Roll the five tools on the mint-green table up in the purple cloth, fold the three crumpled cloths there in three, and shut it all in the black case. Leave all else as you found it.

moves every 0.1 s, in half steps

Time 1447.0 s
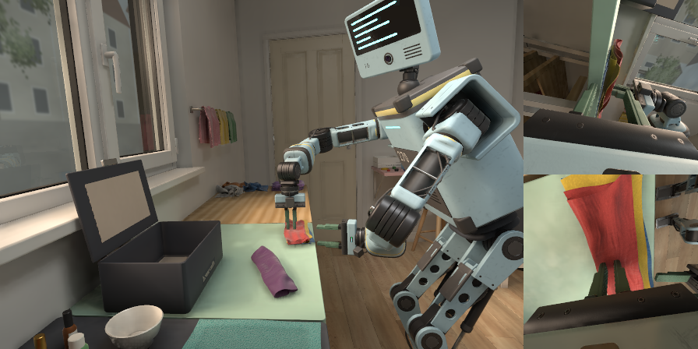C507 R522590535499600493599500488013e564512600 L543591515406500535500400500049e575555430

R506504498
R510504498
R512504498
R512504500
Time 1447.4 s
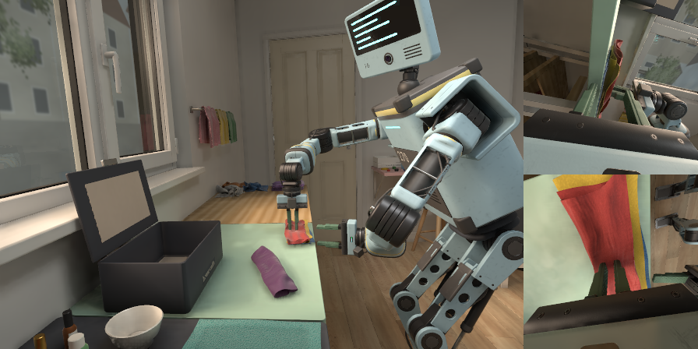C507 R525591535499600493599500488013e564513600 L543591515406500535500400500049e575555430

R514504499
R514504499
R514504497
R512502498
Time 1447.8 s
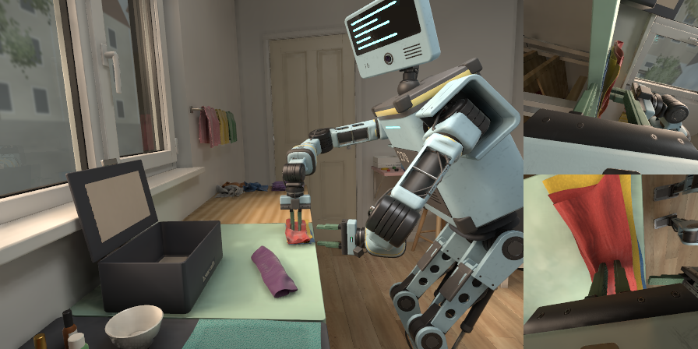C507 R527592534499600493599500488013e565513601 L543591515406500535500400500049e575555430

R512502500
R510504500
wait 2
R502502500
hold
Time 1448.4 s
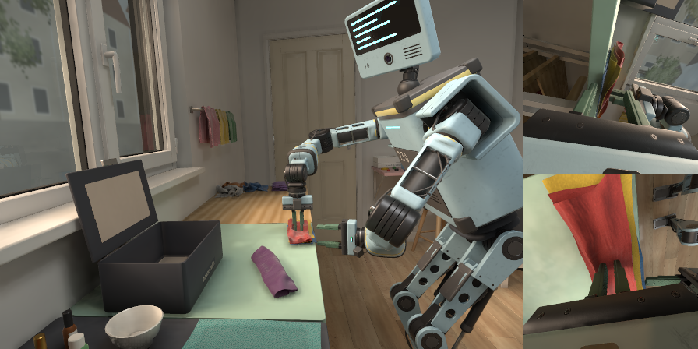C507 R529592534499600493599500488013e565513602 L543591515406500535500400500049e575555430

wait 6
R502504500
R504502500
R506502500
R508502498
